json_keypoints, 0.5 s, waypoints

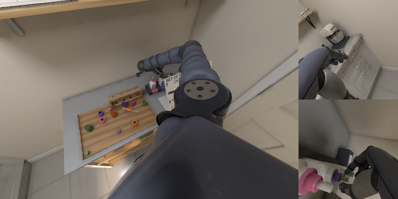R 382 -642 152, -69 -36 -63, 48 -88 -3, 9, tips 15 28 125, 15 62 126, 6 44 69, -10 41 62, -22 40 56. L 429 419 386, 32 11 -94, -88 -32 -34, 96, tips 15 12 123, 21 -106 124, 4 -106 125, -13 -107 122, -28 -104 102. Base. Head -54 55. Camera 93 -58 703, 34 -46 -82, -81 -59 0
{"right": {"points": [465.0, -599.2, 227.5, 375.3, -628.9, 152.0, 389.4, -654.8, 151.3], "thumb": [14.5, 28.4, 124.9], "index": [15.2, 62.2, 126.0], "middle": [6.5, 43.6, 69.3], "ring": [-10.2, 40.6, 61.8], "little": [-22.0, 40.4, 55.9]}, "left": {"points": [390.3, 405.7, 498.6, 377.9, 400.9, 365.9, 480.4, 437.9, 405.8], "thumb": [15.1, 12.0, 123.1], "index": [21.1, -105.7, 124.2], "middle": [4.0, -106.2, 125.3], "ring": [-12.5, -106.9, 121.5], "little": [-28.1, -104.4, 102.2]}, "base": [0.0, 0.0, 0.000], "head": [-0.942, 0.961]}

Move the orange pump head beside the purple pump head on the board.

{"right": {"points": [464.9, -599.3, 227.5, 370.2, -619.9, 152.4, 394.3, -664.0, 151.1], "thumb": [15.5, 15.4, 123.9], "index": [15.3, 78.2, 125.0], "middle": [6.5, 43.5, 74.5], "ring": [-10.2, 40.6, 65.0], "little": [-22.0, 40.4, 57.9]}, "left": {"points": [390.2, 405.7, 498.6, 377.8, 400.9, 366.0, 480.3, 437.9, 405.8]}, "head": [-0.941, 0.961]}
